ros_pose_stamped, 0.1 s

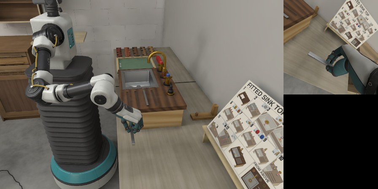R 485 -556 212, 0 -1 -100, 98 17 0, 7, tips 15 34 124, 24 56 125, 7 56 125, -10 43 56, -22 42 51. Base. Camera 549 -1183 786, -3 84 -54, 100 4 1
pose: {position: {x: 0.4852, y: -0.5557, z: 0.2117}, orientation: {x: 0.643, y: 0.766, z: -0.003, w: 0.002}}
gripper: {position: 0.0068}
thumb: {thumb_x: 0.0154, thumb_y: 0.0338, thumb_z: 0.1240}
index: {index_x: 0.0242, index_y: 0.0555, index_z: 0.1254}
middle: {middle_x: 0.0071, middle_y: 0.0557, middle_z: 0.1248}
ring: {ring_x: -0.0101, ring_y: 0.0425, ring_z: 0.0557}
little: {little_x: -0.0221, little_y: 0.0417, little_z: 0.0506}
base: {forward: 0.0000, left: 0.0000, turn_left: 0.000}

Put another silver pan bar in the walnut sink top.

pose: {position: {x: 0.5045, y: -0.4927, z: 0.2168}, orientation: {x: 0.643, y: 0.766, z: -0.001, w: 0.001}}
gripper: {position: 0.0000}
thumb: {thumb_x: 0.0171, thumb_y: 0.0526, thumb_z: 0.1173}
index: {index_x: 0.0221, index_y: 0.0465, index_z: 0.1220}
middle: {middle_x: 0.0059, middle_y: 0.0462, middle_z: 0.1200}
ring: {ring_x: -0.0106, ring_y: 0.0421, ring_z: 0.0563}
little: {little_x: -0.0216, little_y: 0.0418, little_z: 0.0509}
